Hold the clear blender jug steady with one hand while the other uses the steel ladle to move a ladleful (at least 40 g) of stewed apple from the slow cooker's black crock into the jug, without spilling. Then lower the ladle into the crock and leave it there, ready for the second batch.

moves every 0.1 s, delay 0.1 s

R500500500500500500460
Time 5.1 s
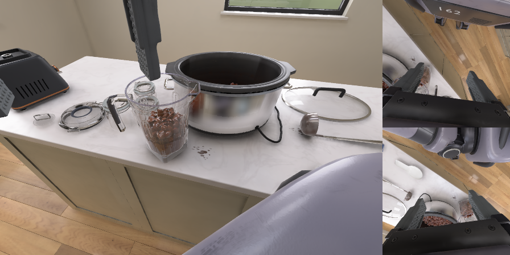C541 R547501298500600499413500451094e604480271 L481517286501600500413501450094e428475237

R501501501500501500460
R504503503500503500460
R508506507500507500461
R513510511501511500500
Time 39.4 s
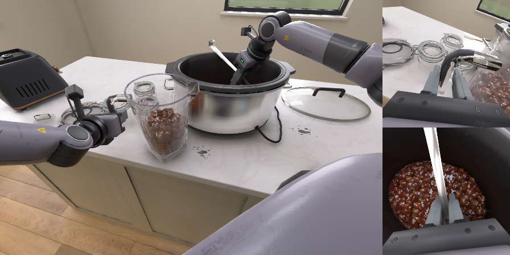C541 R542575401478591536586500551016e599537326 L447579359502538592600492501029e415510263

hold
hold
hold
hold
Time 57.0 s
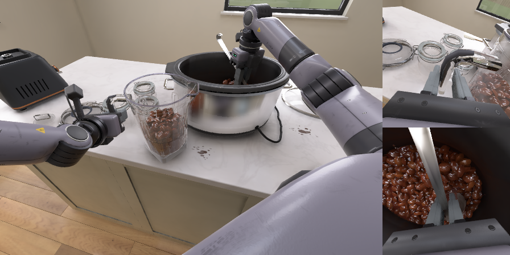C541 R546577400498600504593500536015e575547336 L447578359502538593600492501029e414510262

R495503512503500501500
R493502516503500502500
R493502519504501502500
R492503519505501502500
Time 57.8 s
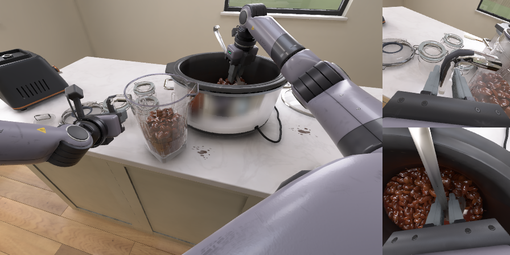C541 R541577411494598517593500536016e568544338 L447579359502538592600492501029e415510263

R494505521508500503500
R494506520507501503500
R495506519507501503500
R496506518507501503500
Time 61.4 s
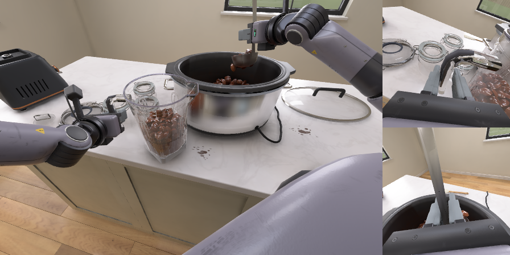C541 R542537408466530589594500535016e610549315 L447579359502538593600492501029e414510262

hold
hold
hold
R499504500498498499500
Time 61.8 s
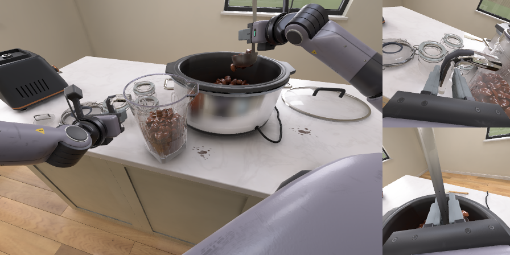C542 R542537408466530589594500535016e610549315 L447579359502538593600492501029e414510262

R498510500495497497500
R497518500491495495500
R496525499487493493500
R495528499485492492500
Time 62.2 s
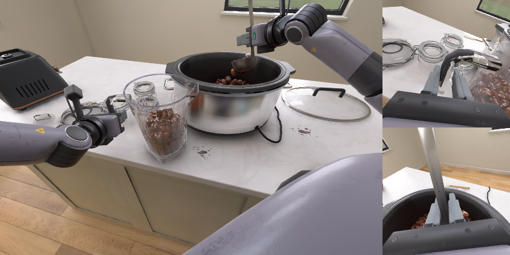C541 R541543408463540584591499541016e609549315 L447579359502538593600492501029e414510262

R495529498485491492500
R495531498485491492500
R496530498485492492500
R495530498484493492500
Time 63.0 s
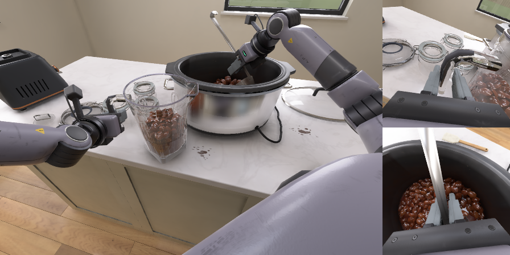C542 R538568407465581548580500560016e596553325 L447579359502538593600492501029e414510262

R498528500486497490500
R499522500489498492500
R499515499493499494511
R500508499
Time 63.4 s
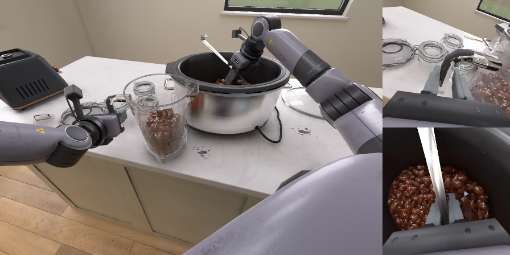C542 R537578407474591532578501562016e586553331 L447579359502538593600492501029e414510262

R499502500499500499500
R500501500
R500500500
hold
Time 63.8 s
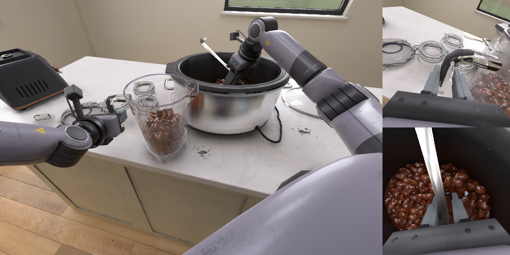C541 R537580407476593529578500562027e584553332 L447579359502538593600492501029e414510262

hold
R502496498
R504492495499500499500
R505488493
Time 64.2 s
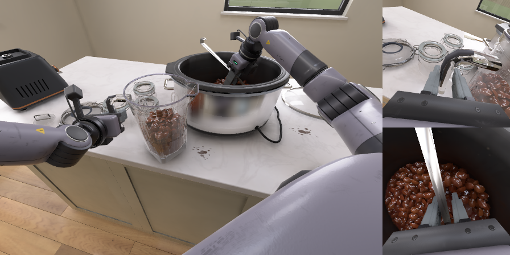C541 R538579406477593529578500562027e584553331 L447579359502538593600492501029e414510262

R505487492498499499500
R506488493498500499500
R505490494499500499500
hold
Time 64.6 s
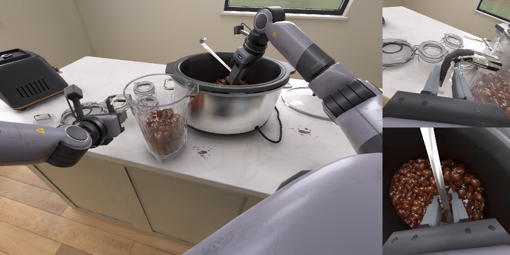C541 R540574403478594527578500562027e586551331 L447579359502538593600492501029e414510262

R500498499
hold
hold
hold
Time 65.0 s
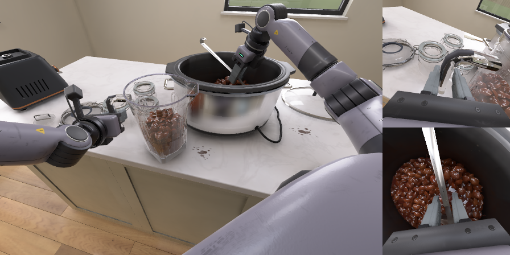C541 R541573403478594527578500563027e587550331 L447579359502538593600492501029e414510262

hold
Re505490500
Re508486499
Re509484498
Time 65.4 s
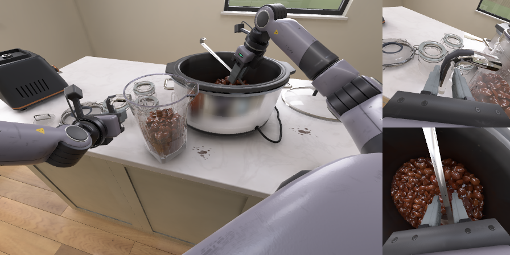C541 R540573403478594527578500563027e587549331 L447579359502538593600492501029e414510262

Re506487499
Re506485499
Re505486499
Re505485499
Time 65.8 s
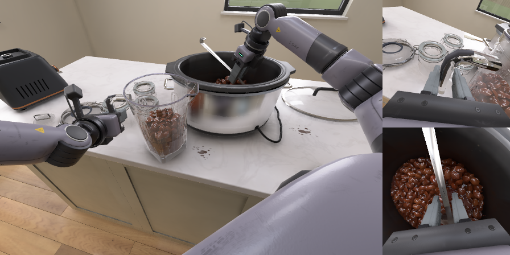C541 R541573403478594527578500563027e590542330 L447578359502538593600492501029e414510262

R499500500e504487499
Re503490500
hold
hold
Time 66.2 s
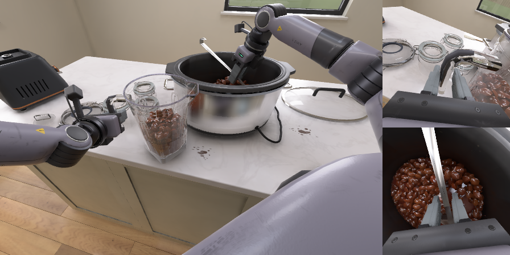C541 R541573403478594527578500563027e592538329 L447579359502538593600492501029e414510262

R500500500
hold
hold
hold
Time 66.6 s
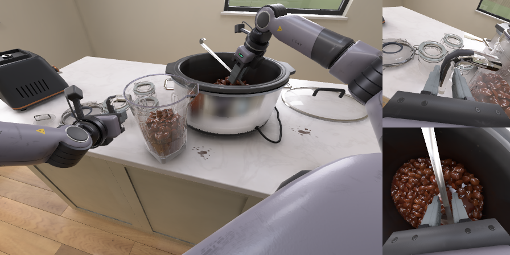C541 R541573403478594527578500563027e592537329 L447579359502538593600492501029e414510262

hold
hold
hold
R500501500500500500495
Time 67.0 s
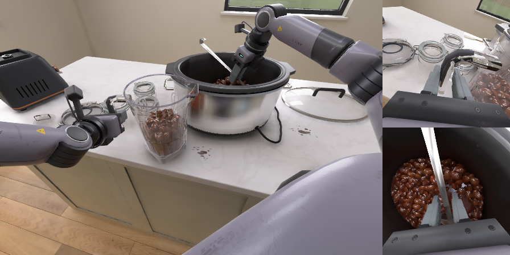C541 R541573403478594527578500563027e592537329 L447579359502538593600492501029e414510262

R499501501500500500473
hold
hold
R500500500
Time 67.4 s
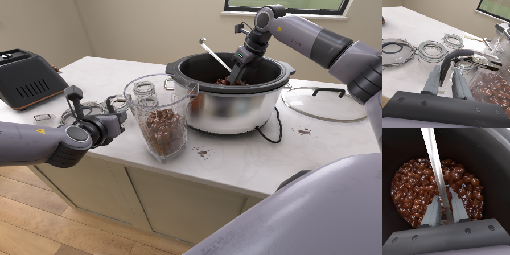C541 R540574403478594527578500563022e592538330 L447579359502538593600492501029e414510262

hold
hold
hold
hold
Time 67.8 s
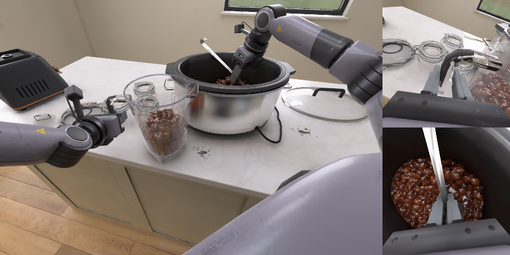C541 R540574403478594527578500563011e592538330 L447579359502538593600492501029e414510262

R497502504501500501500
R494503508502500502500
R491503511503500502500
R489502513503500502500
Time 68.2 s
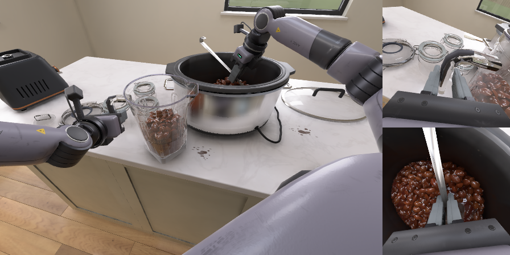C541 R539574405476593529578500563011e591538330 L447579359502538593600492501029e414510263

R489502514503501502500
R488502514503501503500
R488503515503500503500
R487503516503500503500
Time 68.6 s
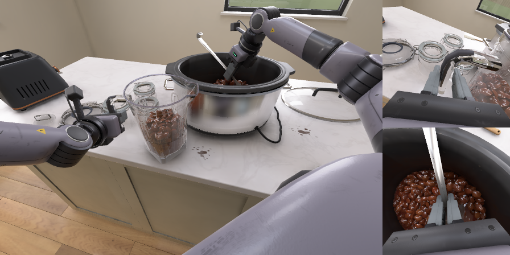C541 R535573410473590533578500563011e588538332 L447579359502538593600492501029e414510263

R487504516504501504500
R487505517505501504500
R487505517506501505500
R487505517506500505500
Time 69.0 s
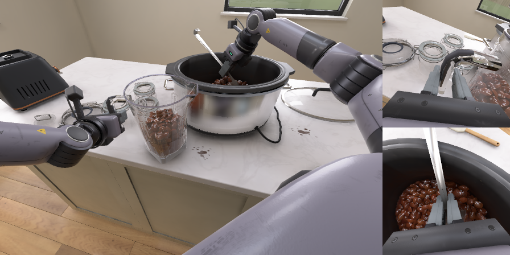C541 R531572415469587539578500563012e585539333 L446579359502538593600492501029e414510263

R488504516506500505500
R488504516506501505500
R488505516507501505500
R489505516507500505500
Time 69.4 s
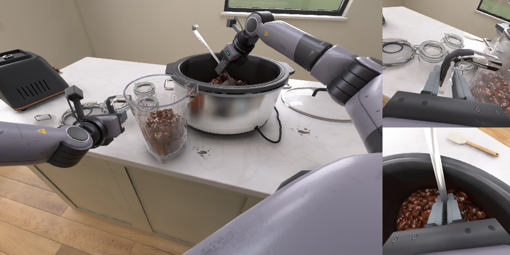C541 R528571419463581545578500563011e585540334 L446579359502538592600492502029e414510263

R489505516507500506500
R489505514508500507500
R489506514508500506500
R490506513506500505500
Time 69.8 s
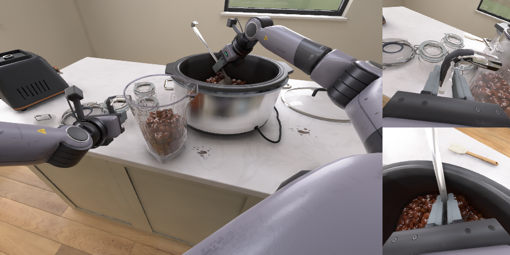C541 R525570422458575552578501563012e585542334 L446579359502538592600492502029e414510264

R492507512504500503500
hold
hold
hold
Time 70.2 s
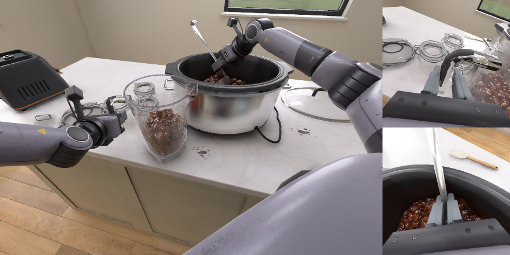C541 R525569423456572554578501563012e586542333 L446579359502538592600492502029e414511264

hold
hold
hold
R495511510501498497500
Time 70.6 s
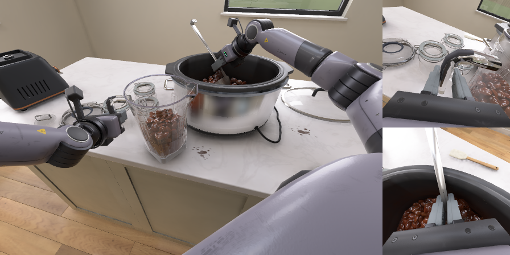C541 R524569423456571554578501563011e586542333 L446579359502538592600492502029e414510264

R495512511500497495500
R493513510495501497500
R491514509492506500500
R492514510494502496500
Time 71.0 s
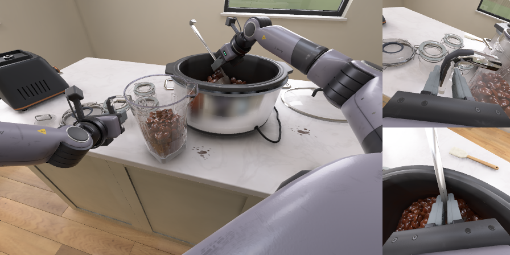C541 R524569424457574552577500564012e583542334 L446579359502538593600492502029e414511264

R494515512497495492500
R493515511496498495500
R490515509493505499500
R490515508494503498500
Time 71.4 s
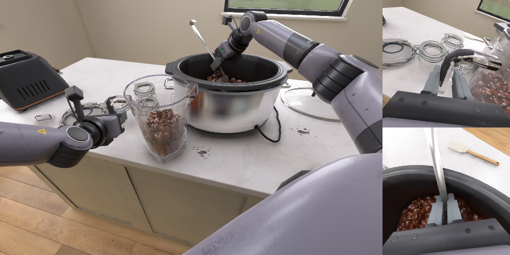C541 R524570425462580547578501562012e578540337 L446579359502538593600492502029e414511264

R492515508495497495500
R495516507497497495500
R494515507
R495513505502499500500
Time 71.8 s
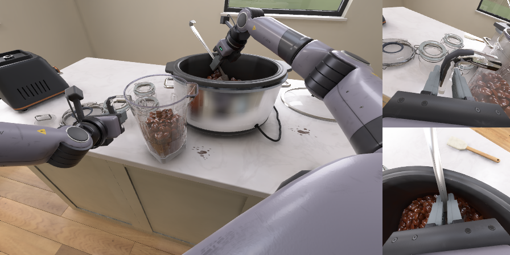C541 R524570425464582544579501562012e573538338 L446579359502538593600492502029e414511264

R497509503506499503500
R500505502510499507500
R503501502513500510500
R506498499515500512500
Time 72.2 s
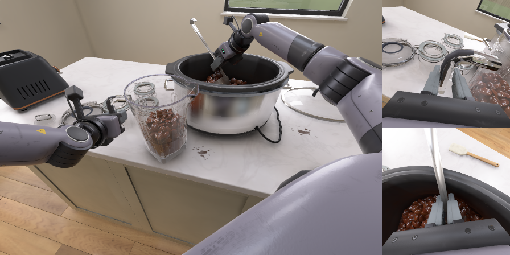C541 R524569423459576551578500563012e581541335 L447579359502538593600492501029e415510263

R508497494516500513500
R509497490517500513500
R510497488516500512500
R509495489514499510500
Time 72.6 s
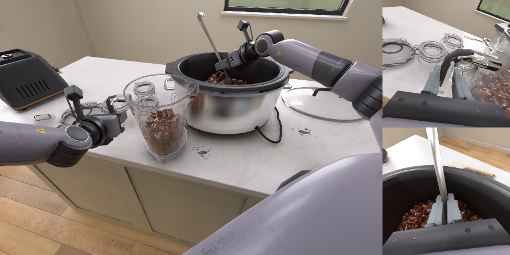C541 R527568419448555565578501562011e597545326 L447579359502538592600492501028e414510263

R507491491511499508500
R505486494509500507500
R504482496508500506500
R503478496508500506500
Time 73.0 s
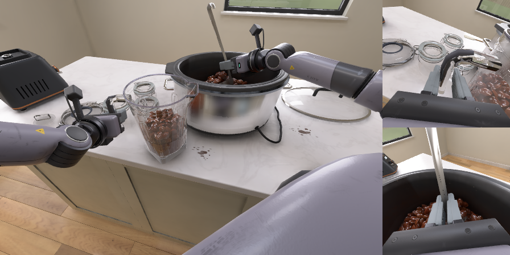C542 R530564415442538572578501563011e606545319 L447579359502538593600492501028e414510262

R503477495508499506500
R504476494507498506500
R504476493506497505500
R502477491505494504500
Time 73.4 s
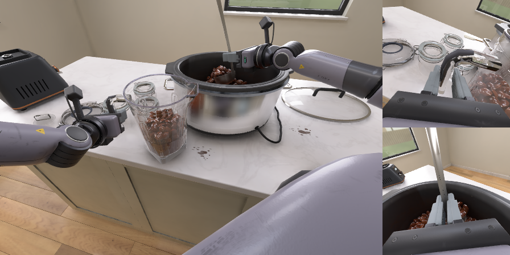C542 R532555413438527574577501564011e610543316 L447579359502538593600492501028e414510262

R500478489504491503500
R501476488503489503500
R501474487503487503500
R501472486503485504500
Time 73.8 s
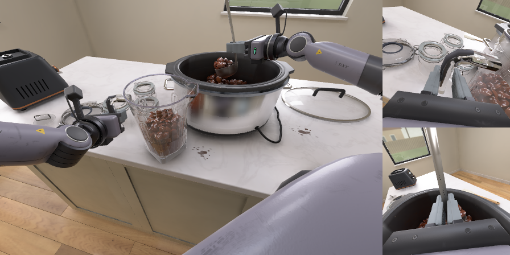C542 R532545409427520566567501574011e612542313 L447579359502538593600492501028e414510262

R500470485504485504500
R500472486504487504500
R499478489503489503500
R500486493502493502500
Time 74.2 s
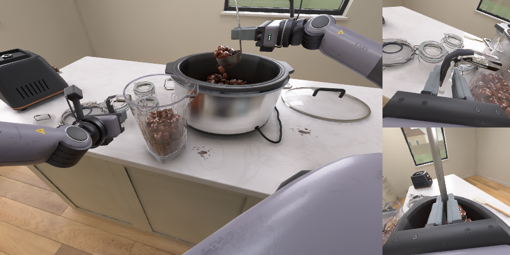C542 R533534403415513551551501586011e613541312 L447579359502538593600492501028e414510262

R500493497501497501500
hold
hold
hold
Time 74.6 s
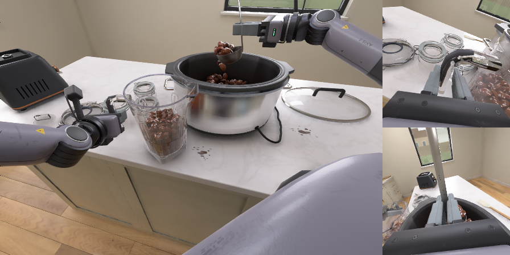C542 R533531402412512547547500588011e612542313 L447579359502538593600492501028e414510262

hold
hold
R499499499500500501500
hold
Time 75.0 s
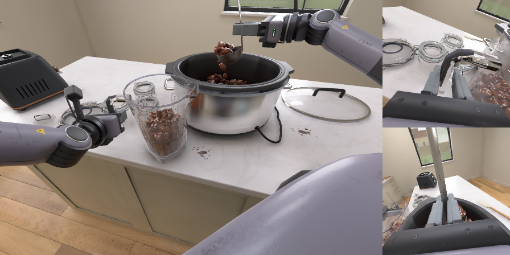C542 R533531402412512547547500588011e612542313 L447579359502538593600492501028e414510262

R500499500
R500498500500499501500
R500497499501497501500
R500495497501494503500
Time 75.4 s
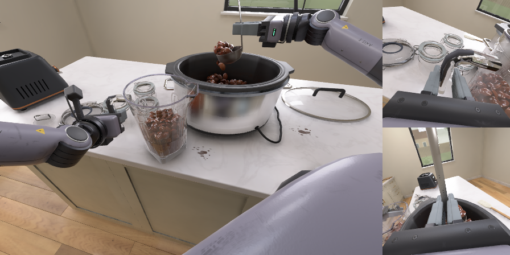C542 R532531401412511546546501589011e612542313 L447579359502538593600492501028e414510262

R499493495501492504500
R499490494502490506500
R499488493502488507500
R499488492502486507500
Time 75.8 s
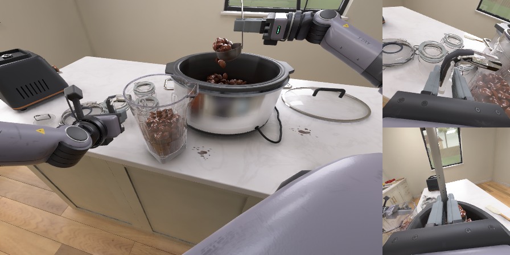C542 R532528400407505537537501593011e610543315 L447579359502538593600492501028e414510262

R498488492503487507500
R497488491503488507500
R494489490502489506500
R489490487501490505500
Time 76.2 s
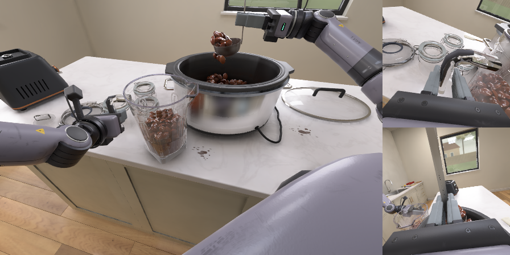C542 R531523396401494516516501599011e605546320 L447579359502538593600492501028e414510262

R483492483501493504500
R477495478501496502500
R472497474
R470497473
